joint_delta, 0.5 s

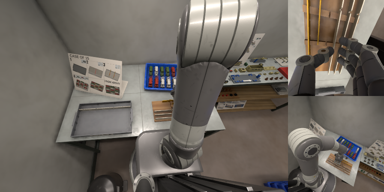R joints -22 15 -42 136 -6 51 133, 349 -109 92, -20 -2 -98, -97 -15 21, 10, tips 0 -17 176, 30 16 178, 0 16 178, -30 15 178. Torso joints 695. Base. Head -5 57. Camera 9 151 770, 54 -4 -84, -8 -100 0

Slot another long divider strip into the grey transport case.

R558544489485547485481501t500500501i500500500m500500500r500500500 B500500500
